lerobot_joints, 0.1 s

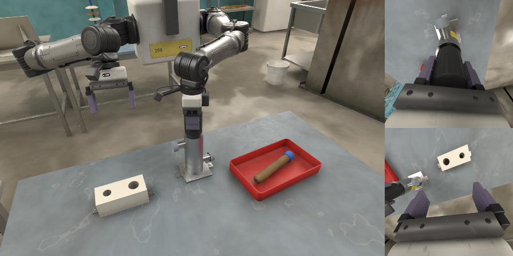R joints 87 55 -71 104 -105 95 55, 566 -323 300, 33 -5 -94, -17 -99 0, 94. L joints 93 -8 -93 48 94 -90 121, 613 -103 222, 0 1 -100, -91 42 0, 55. Torso joints 277. Camera 1186 -328 632, -76 29 -58, 37 93 -2
{"right_j1.pos": 86.7, "right_j2.pos": 55.5, "right_j3.pos": -71.2, "right_j4.pos": 103.7, "right_j5.pos": -104.6, "right_j6.pos": 95.0, "right_j7.pos": 54.8, "right_grip.pos": 100, "left_j1.pos": 93.2, "left_j2.pos": -8.4, "left_j3.pos": -92.6, "left_j4.pos": 47.8, "left_j5.pos": 94.2, "left_j6.pos": -90.2, "left_j7.pos": 121.2, "left_grip.pos": 58, "t1.pos": 277.2}

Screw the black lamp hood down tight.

{"right_j1.pos": 86.8, "right_j2.pos": 55.5, "right_j3.pos": -71.1, "right_j4.pos": 103.7, "right_j5.pos": -104.5, "right_j6.pos": 95.1, "right_j7.pos": 54.8, "right_grip.pos": 100, "left_j1.pos": 92.8, "left_j2.pos": -8.3, "left_j3.pos": -91.7, "left_j4.pos": 48.0, "left_j5.pos": 93.2, "left_j6.pos": -90.6, "left_j7.pos": 94.4, "left_grip.pos": 48, "t1.pos": 276.6}
